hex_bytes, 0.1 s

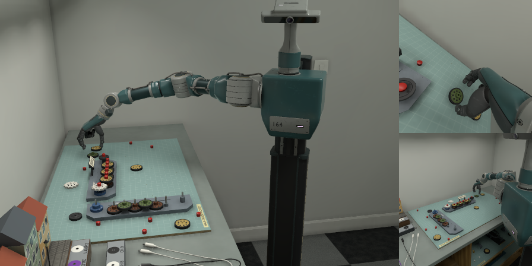R -480 640 1740, -1 100 0, -98 0 -17, 57, tips 15 10 124, 24 83 126, 6 83 125, -10 40 66, -21 39 60. Base. Camera 702, 0 32 95, 100 1 0

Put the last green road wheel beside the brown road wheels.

802812871800800800671800800800800800800800800800800800800800800800800800800
